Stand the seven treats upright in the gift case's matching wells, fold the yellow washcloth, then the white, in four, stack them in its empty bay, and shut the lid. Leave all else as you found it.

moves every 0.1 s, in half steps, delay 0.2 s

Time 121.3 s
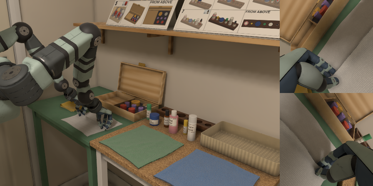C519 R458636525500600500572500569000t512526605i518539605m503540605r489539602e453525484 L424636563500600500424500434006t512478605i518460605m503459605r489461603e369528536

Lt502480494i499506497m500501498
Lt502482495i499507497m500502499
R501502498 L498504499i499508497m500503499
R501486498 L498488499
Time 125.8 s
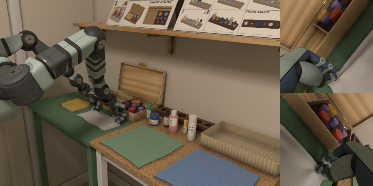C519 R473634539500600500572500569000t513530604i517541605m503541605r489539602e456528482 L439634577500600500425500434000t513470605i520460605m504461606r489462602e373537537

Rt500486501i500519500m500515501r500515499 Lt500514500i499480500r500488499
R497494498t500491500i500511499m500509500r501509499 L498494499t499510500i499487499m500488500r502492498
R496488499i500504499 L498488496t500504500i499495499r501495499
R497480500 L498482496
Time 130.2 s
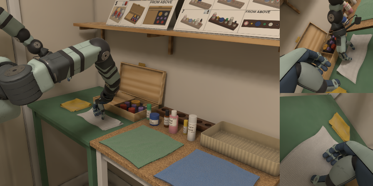C519 R448636551500600500433500574044t513511604i518568605m503568605r489568602e460538484 L406587552510599503405510472031t513483604i517439605m503439605r489439602e330493523

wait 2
Rt500504500i500496500m500497500r500496500
Rt500506500i500495500m500495500r500495500
Rr500495500
Ri500495500m500496500r500495500
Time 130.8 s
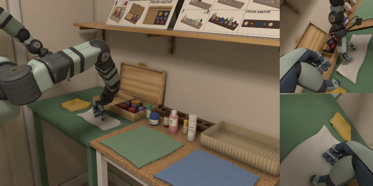C519 R448637551500600500433500574044t513511604i518567605m503567605r489568602e460540484 L406587552510599503405510472031t513483604i517439605m503439605r489439602e330493524

Rt500504500i500496500m500496500r500495500
Rt500504500i500496500m500496500r500495500
Rt500504500i500496500m500496500r500495500
Rt500504500i500496500m500496500r500495500
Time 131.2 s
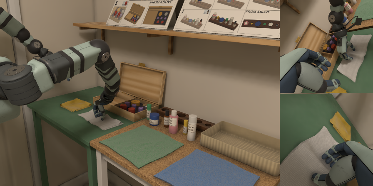C519 R449636551500600500433500574034t513515604i518562605m503562605r489561602e460540484 L406587552510599503405510472031t513483604i517439605m503439605r489439602e330493524

Rt500504500i500496500m500496500r500495500
Rt500505500i500496500m500496500r500495500
Rt500505500i500496500m500496500r500495500
Rt500505500i500496500m500496500r500495500
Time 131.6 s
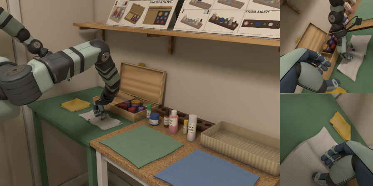C519 R449636551500600500433500574028t513517604i518558605m503557605r489555602e460540484 L406587552510599503405510472031t513483604i517439605m503439605r489439602e330493524

Rt500505500i500496500m500496500r500495500
Rt500506500i500496500m500496500r500495500
Rt500506500i500495500m500496500r500495500
Rt500506500i500495500m500496500r500495500
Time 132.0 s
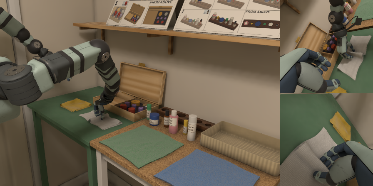C519 R449636551500600500433500574020t513520605i518554605m503552605r489549602e460540484 L406587552510599503405510472031t513483604i517439605m503439605r489439602e330493524

Rt500507500i500495500m500496500r500494500
Rt500507499i500494500m500495500r500494500
Rt500508499i500494500m500495500
Rt500508499i500494499m500495500
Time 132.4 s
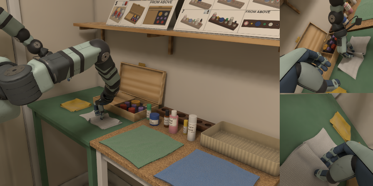C519 R449636551500600500433500574011t512524605i518549606m503548605r489543603e460540484 L406587552510599503405510472031t513483604i517439605m503439605r489439602e330493524

Ri500493499m500495500
Rt500502499i499493498m500494500
hold
Rt501508498i499498499m500498499
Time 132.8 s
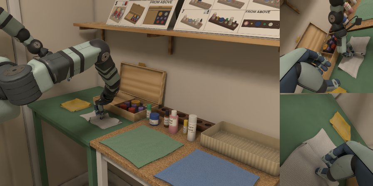C519 R449636551500600500433500574002t512528605i518543606m503543606r489539602e460540484 L406587552510599503405510472031t513483604i517439605m503439605r489439602e330493524

Rt502515496i499496498m500498498
Rt502521494i499493497m501497497
hold
hold
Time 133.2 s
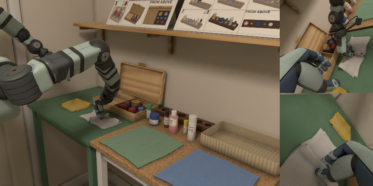C519 R448636551500600500433500574001t512528605i517542605m503541606r489539602e460540484 L405587552510599503405510472031t513483604i517439605m503439605r489439602e330493524

R497494498
R497476498
R498460499
R500452497
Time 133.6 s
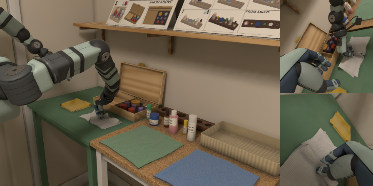C519 R449636551500600500433500574000t512530605i517542605m504542606r489539602e460539484 L406587552510599503405510472031t513483604i517439605m503439605r489439602e330493524

R498462496
hold
R498496499
hold
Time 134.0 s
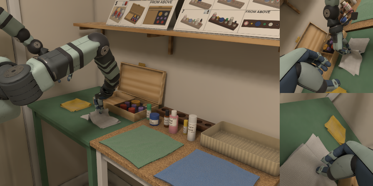C519 R448628551500600500433500574000t512530605i517543606m504542606r489539602e459533482 L406587552510599503405510472031t513483604i517439605m503439605r489439602e330493523

hold
hold
R509484484
R524470470
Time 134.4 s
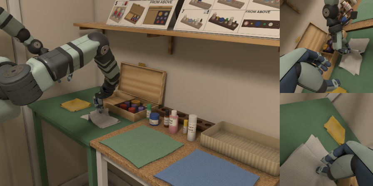C519 R449628551500600500433500574000t512530605i517543606m504542606r489539602e459533482 L406587552510599503405510472031t513483604i517439605m503439605r489439602e330493523

R541454453
R552442441
R558434436
R557434433
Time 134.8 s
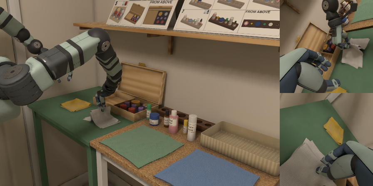C519 R453622546500600500433500574000t512530605i517543606m504542606r489539602e462528476 L406587552510599503405510472031t513483604i517439605m503439605r489439602e330493523

R556436435500498500500
R548448443
R513492482e509500484
R477536523
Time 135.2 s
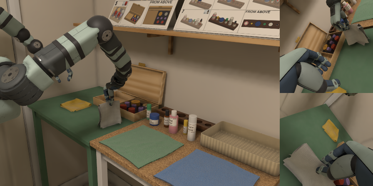C519 R466609532500600500433500574000t512530605i517543606m504542606r489539602e465517462 L406587552510599503405510472031t513483604i517439605m503439605r489439602e330493523

R459558544
R456558548
R456554545
R457552540
